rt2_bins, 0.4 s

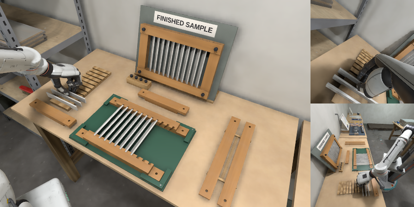R 375 555 42, -1 0 -100, 90 43 -1, 8, tips 21 52 176, 34 81 178, 9 81 178, -14 57 94, -31 56 85. Base. Camera 283 -320 736, 40 58 -71, 82 -57 0

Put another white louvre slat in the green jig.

0 128 128 127 128 128 128 252 128 131 129 128 125 128 128 123 128 128 128 128 128 128 128 128 128 128
